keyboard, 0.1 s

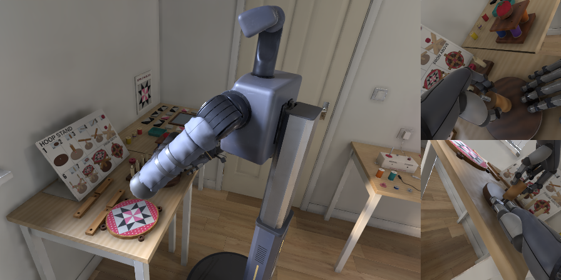R -33 823 1081, -27 95 -13, -86 -30 -42, 30, tips 56 104 74, 27 144 96, 4 153 102, -18 145 97, -39 121 88. L -168 718 1028, -1 100 -1, 64 0 -77, 27, tips 16 -24 124, 24 -66 125, 6 -66 125, -10 -40 61, -21 -40 56. Base. Camera 1650, 4 48 88, 100 -8 0

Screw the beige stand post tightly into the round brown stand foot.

R> x15 L> e10 x15 ring 0 0 -1
